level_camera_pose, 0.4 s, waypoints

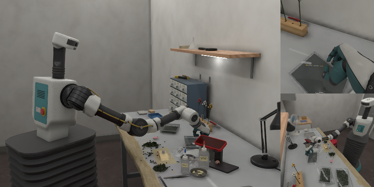R 346 611 1610, -10 90 43, 98 0 22, 4, tips 17 33 106, 18 61 108, 6 43 74, -10 40 66, -21 39 60. Camera 656, -1 20 98, 100 3 0
R587653652490590543598500522004t500500500i500500500m500500500r500500500l500500500

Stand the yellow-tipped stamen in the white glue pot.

R586660656491590542597499523004
